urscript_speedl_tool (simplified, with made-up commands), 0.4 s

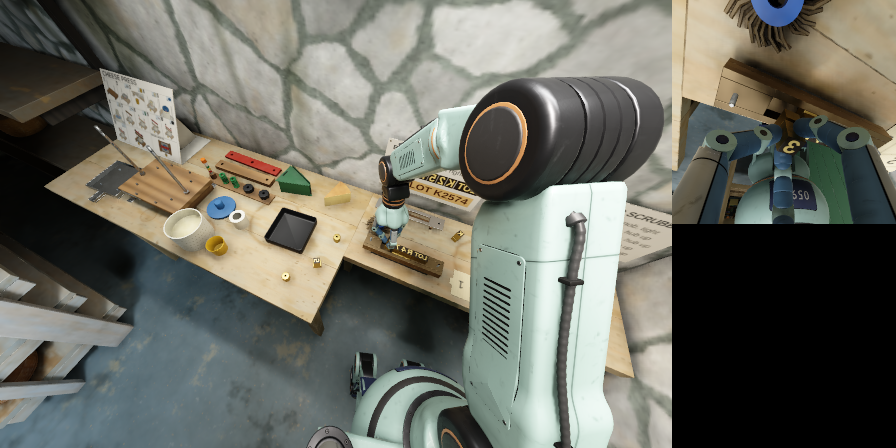R 167 629 339, 8 96 -26, 88 -19 -43, 14, tips 0 -11 144, 18 9 145, -14 7 145. Base. Camera 717, 0 84 54, 100 0 0

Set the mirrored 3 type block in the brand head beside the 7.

speedl(in_tool([0.002, 0.003, 0.006, -0.03, 0.26, -0.03]), a=5)
rq_move(255)
set_thumb([0.000, 0.000, 0.000])
set_index([0.000, 0.000, 0.000])
set_middle([0.000, 0.000, 0.000])
set_base([0.000, 0.000, 0.000])
